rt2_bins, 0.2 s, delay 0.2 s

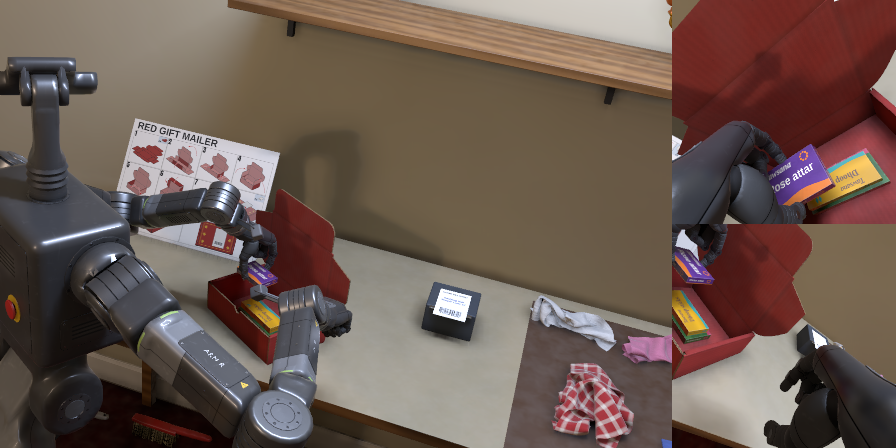R 420 -270 151, 20 7 -98, 91 37 21, 23, tips 15 21 124, 15 73 125, 6 44 74, -10 40 66, -22 39 59. L 482 23 135, -1 1 -100, -100 -3 1, 31, tips 15 -15 124, 15 -77 125, 7 -45 63, -10 -42 56, -22 -41 51. Base. Camera -495 -1154 1114, 63 61 -48, 74 -67 12

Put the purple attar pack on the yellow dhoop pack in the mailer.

0 128 128 128 128 128 128 195 128 128 128 128 128 128 128 128 128 128 128 128 128 128 128 129 126 105 128 128 127 212 128 128 128 128 128 128 128 128 128 128 128 128 128 128 128 128 128 128
